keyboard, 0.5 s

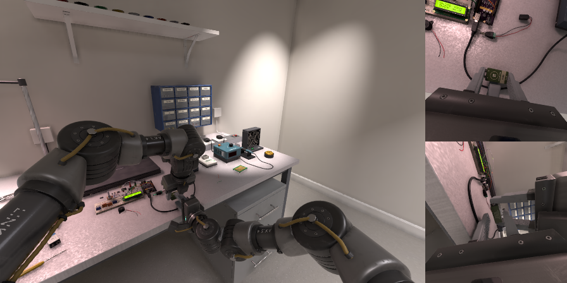R -131 432 568, -59 0 81, 1 -100 0, 29. L -147 423 589, -28 88 38, 81 0 59, 47. Camera 1220, 0 33 94, 100 0 0

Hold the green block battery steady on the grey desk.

R> a5 w6 L> s1 x6
